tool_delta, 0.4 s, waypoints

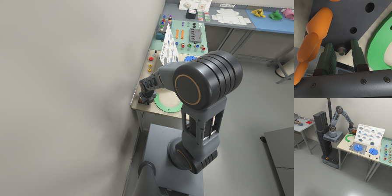R 4 609 326, 0 100 0, 89 0 46, 31. Base. Head 12 60. Camera 641, 0 87 50, 100 0 0

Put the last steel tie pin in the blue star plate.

R500500500500500500469 B500500500
